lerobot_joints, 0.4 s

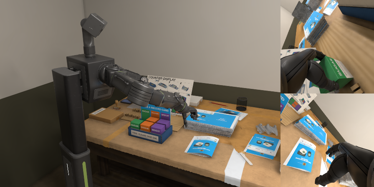R joints 85 108 -111 124 36 -28 40, 392 -459 1040, 19 -16 -97, 98 9 17, 67, tips 13 -1 104, 20 79 105, 5 79 105, -8 34 55, -18 32 50. L joints 71 20 -102 39 116 -41 -64, 649 161 900, 8 19 -98, -40 91 14, 67, tips 13 -1 105, 20 -81 105, 5 -81 105, -8 -34 53, -18 -33 48. Torso joints 858. Base. Camera -641 -1327 1672, 59 74 -33, 78 -63 -3
{"right_j1.pos": 85.2, "right_j2.pos": 107.9, "right_j3.pos": -111.4, "right_j4.pos": 124.2, "right_j5.pos": 35.9, "right_j6.pos": -28.3, "right_j7.pos": 40.0, "right_grip.pos": 83, "right_thumb_x.pos": 12.8, "right_thumb_y.pos": -0.5, "right_thumb_z.pos": 104.4, "right_index_x.pos": 19.7, "right_index_y.pos": 78.9, "right_index_z.pos": 105.3, "right_middle_x.pos": 5.3, "right_middle_y.pos": 79.0, "right_middle_z.pos": 105.4, "right_ring_x.pos": -8.0, "right_ring_y.pos": 33.6, "right_ring_z.pos": 55.5, "right_little_x.pos": -18.0, "right_little_y.pos": 32.4, "right_little_z.pos": 50.4, "left_j1.pos": 70.7, "left_j2.pos": 19.9, "left_j3.pos": -101.7, "left_j4.pos": 39.3, "left_j5.pos": 116.1, "left_j6.pos": -40.9, "left_j7.pos": -63.8, "left_grip.pos": 83, "left_thumb_x.pos": 13.1, "left_thumb_y.pos": -1.2, "left_thumb_z.pos": 104.9, "left_index_x.pos": 19.5, "left_index_y.pos": -81.1, "left_index_z.pos": 105.4, "left_middle_x.pos": 5.2, "left_middle_y.pos": -80.8, "left_middle_z.pos": 105.2, "left_ring_x.pos": -8.4, "left_ring_y.pos": -34.1, "left_ring_z.pos": 52.7, "left_little_x.pos": -17.6, "left_little_y.pos": -32.6, "left_little_z.pos": 48.1, "t1.pos": 858.0, "forward.pos": 0.0, "left.pos": 0.0, "turn_left.pos": 0.0}

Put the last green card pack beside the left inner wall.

{"right_j1.pos": 85.1, "right_j2.pos": 108.1, "right_j3.pos": -111.2, "right_j4.pos": 124.4, "right_j5.pos": 36.1, "right_j6.pos": -28.4, "right_j7.pos": 39.7, "right_grip.pos": 83, "right_thumb_x.pos": 12.7, "right_thumb_y.pos": -0.4, "right_thumb_z.pos": 104.4, "right_index_x.pos": 19.8, "right_index_y.pos": 78.8, "right_index_z.pos": 105.4, "right_middle_x.pos": 5.4, "right_middle_y.pos": 78.9, "right_middle_z.pos": 105.4, "right_ring_x.pos": -8.1, "right_ring_y.pos": 33.6, "right_ring_z.pos": 54.9, "right_little_x.pos": -17.9, "right_little_y.pos": 32.4, "right_little_z.pos": 50.4, "left_j1.pos": 75.8, "left_j2.pos": 23.1, "left_j3.pos": -106.8, "left_j4.pos": 47.1, "left_j5.pos": 117.1, "left_j6.pos": -39.8, "left_j7.pos": -58.6, "left_grip.pos": 65, "left_thumb_x.pos": 14.1, "left_thumb_y.pos": -34.1, "left_thumb_z.pos": 101.7, "left_index_x.pos": 18.7, "left_index_y.pos": -62.1, "left_index_z.pos": 106.5, "left_middle_x.pos": 4.7, "left_middle_y.pos": -62.2, "left_middle_z.pos": 103.3, "left_ring_x.pos": -8.4, "left_ring_y.pos": -34.1, "left_ring_z.pos": 50.7, "left_little_x.pos": -16.7, "left_little_y.pos": -32.6, "left_little_z.pos": 46.3, "t1.pos": 857.2, "forward.pos": 0.0, "left.pos": 0.1, "turn_left.pos": 0.0}
